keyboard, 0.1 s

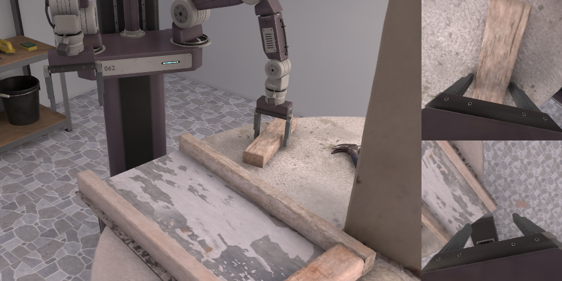R -343 541 1156, 0 100 0, -95 0 -30, 110. L 222 807 1456, 0 100 0, -88 0 48, 97. Camera 1560, 1 49 87, 100 -2 0

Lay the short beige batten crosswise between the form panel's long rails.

-
